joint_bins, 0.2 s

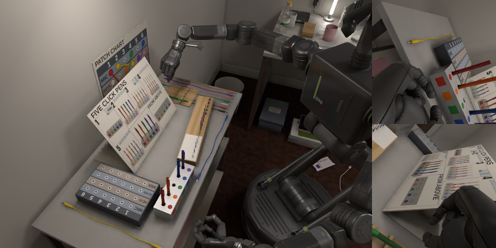R joints 72 76 -62 64 126 -63 -74, 530 -532 913, 26 6 -96, 66 72 22, 5, tips 15 33 124, 16 61 125, 6 44 74, -10 40 66, -21 39 59. L joints 48 25 -27 54 110 -52 25, 659 150 842, -1 -100 -3, -93 0 36, 4, tips 17 -33 107, 18 -61 108, 6 -43 75, -10 -40 66, -21 -39 60. Torso joints 229. Base. Camera 872 530 1695, -27 -66 -70, -93 37 0

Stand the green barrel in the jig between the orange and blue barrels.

131 112 114 90 144 112 111 12 128 128 128 128 128 128 128 128 128 128 128 128 128 128 128 128 129 128 130 128 128 130 11 128 128 128 128 128 128 128 128 128 128 128 128 128 128 128 127 128 128 128
